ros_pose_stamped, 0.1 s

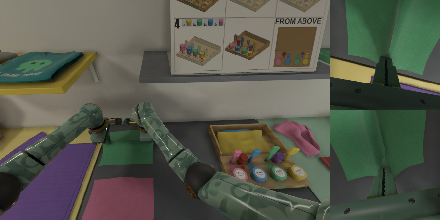R 542 -19 48, 10 -2 -99, 98 -16 11, 2. L 579 177 47, 10 -2 -100, -98 16 -10, 2. Base. Head -12 42. Camera 150 -17 598, 73 -16 -67, -21 -98 0
right_pose: {position: {x: 0.5419, y: -0.0187, z: 0.0479}, orientation: {x: 0.761, y: 0.647, z: 0.034, w: 0.040}}
right_gripper: {position: 0.0021}
left_pose: {position: {x: 0.5791, y: 0.1771, z: 0.0468}, orientation: {x: -0.647, y: 0.761, z: -0.038, w: 0.032}}
left_gripper: {position: 0.0020}
base: {forward: 0.0000, left: 0.0000, turn_left: 0.000}
head: {pan: -0.211, tilt: 0.733}

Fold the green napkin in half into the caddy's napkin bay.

right_pose: {position: {x: 0.5405, y: -0.0182, z: 0.0622}, orientation: {x: 0.759, y: 0.645, z: 0.058, w: 0.071}}
right_gripper: {position: 0.0005}
left_pose: {position: {x: 0.5768, y: 0.1777, z: 0.0611}, orientation: {x: -0.646, y: 0.759, z: -0.065, w: 0.053}}
left_gripper: {position: 0.0027}
base: {forward: 0.0000, left: 0.0002, turn_left: 0.000}
